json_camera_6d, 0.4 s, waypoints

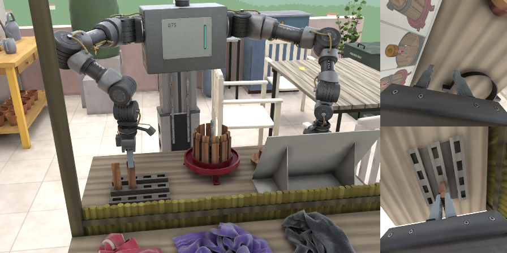R -217 134 1349, 1 91 41, 12 40 -91, 8. L 537 125 1551, 2 92 40, -34 -37 86, 48. Base. Camera 802, -2 -91 -41
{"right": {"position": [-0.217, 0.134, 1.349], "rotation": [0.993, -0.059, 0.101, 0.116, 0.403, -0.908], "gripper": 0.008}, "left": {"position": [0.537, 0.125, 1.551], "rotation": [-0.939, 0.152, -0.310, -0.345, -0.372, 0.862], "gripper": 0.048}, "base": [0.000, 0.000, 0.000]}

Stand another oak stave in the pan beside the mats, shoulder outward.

{"right": {"position": [-0.198, 0.084, 1.337], "rotation": [0.999, -0.024, 0.021, 0.029, 0.406, -0.914], "gripper": 0.000}, "left": {"position": [0.536, 0.125, 1.551], "rotation": [-0.941, 0.148, -0.303, -0.337, -0.373, 0.864], "gripper": 0.048}, "base": [0.000, 0.000, 0.000]}
